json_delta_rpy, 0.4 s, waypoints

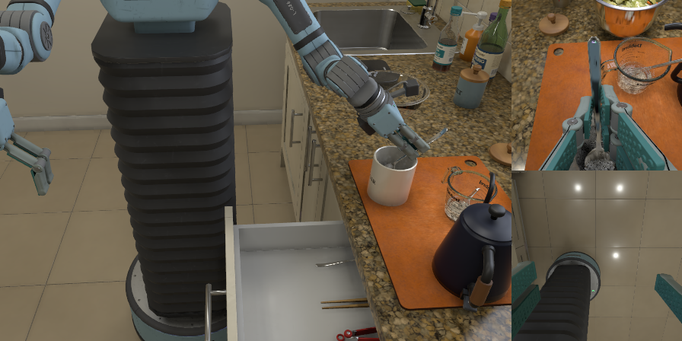R 553 -212 358, 0 0 -100, 0 -100 0, 120. L 365 528 277, -1 71 -71, 100 -3 -4, 9. Camera 1135 143 829, -79 6 -61, 7 100 1

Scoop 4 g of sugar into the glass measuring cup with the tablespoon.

{"right": {"position": {"x": -0.3, "y": -0.1, "z": 0.2}}, "left": {"position": {"x": -1.1, "y": 9.8, "z": 5.1}, "rotation": {"roll": -2.5, "pitch": -0.8, "yaw": -0.5}, "grip": 0.00}}
